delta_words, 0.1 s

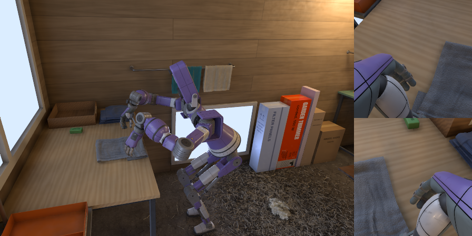R -337 751 1537, 15 87 -48, -81 39 44, 56, tips 15 11 124, 21 82 125, 4 82 125, -13 83 122. L -255 751 1246, -11 87 48, 46 -39 80, 55, tips 15 -12 124, 21 -82 126, 4 -82 126, -12 -83 121. Base. Camera 837, 1 40 92, 100 -2 0

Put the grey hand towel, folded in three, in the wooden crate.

R left 9 up 1 near 8 tipaway 3 ccw 7 tipleft 3 open 1t500500500i500500500m500500500r500500500 L left 13 up 1 away 2 tipnear 4 cw 7 tipleft 1 open 1t500500500i500500500m500500500r500500500 B500500500
